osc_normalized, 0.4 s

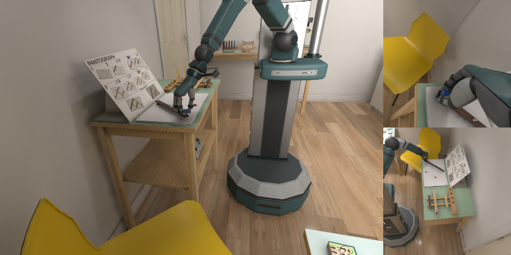R 521 -411 851, 0 0 -100, 73 -69 0, 11, tips 16 32 124, 21 59 125, 4 58 125. Base. Camera 1270 -175 1174, -86 -25 -46, -24 97 -7

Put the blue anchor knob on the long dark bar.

[0.002, -0.002, 0.044, 0.000, 0.000, 0.000, 0.22, 0.002, -0.071, 0.001, 0.001, 0.078, 0.001, -0.001, 0.082, -0.004, 0.000, 0.000, 0.000]
